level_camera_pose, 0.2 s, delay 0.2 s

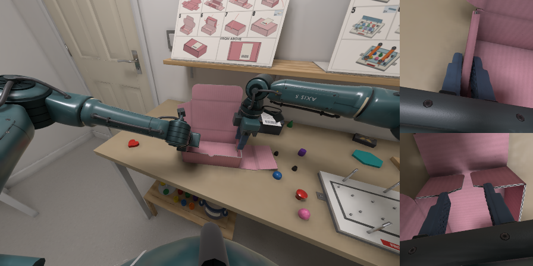R 151 336 379, -8 100 3, -8 3 -100, 46. L -52 372 419, 3 73 68, 99 9 -14, 13. Base. Camera 412, 0 62 79, 100 0 0
R538584345492600503492503400046 L487593355503573568599509486013 B500500500

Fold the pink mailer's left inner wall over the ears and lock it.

R538586345492600502493502400047 L486594355500574567599511488007
